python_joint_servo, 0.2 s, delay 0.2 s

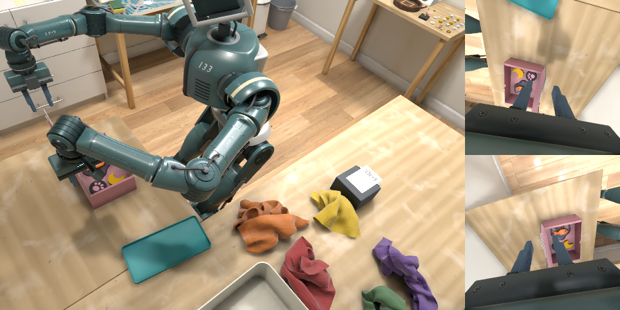R joints 93 25 -76 62 -86 100 -58, 579 -150 235, -2 17 -99, -99 -11 0, 39. L joints 91 36 -73 79 -86 100 -39, 541 180 235, 2 -18 -98, 99 12 0, 39. Torso joints 346. Base. Camera 530 787 985, -39 -51 -76, -86 51 10
right.servo_j([1.628, 0.436, -1.321, 1.084, -1.510, 1.748, -1.009])
right.gripper.move(0.039)
left.servo_j([1.583, 0.626, -1.269, 1.374, -1.503, 1.741, -0.679])
left.gripper.move(0.039)
torso.move(0.346)
base.move(0.000, 0.000, 0.000)

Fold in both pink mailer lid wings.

right.servo_j([1.591, 0.440, -1.332, 1.106, -1.524, 1.710, -1.000])
left.servo_j([1.544, 0.631, -1.281, 1.396, -1.525, 1.700, -0.674])
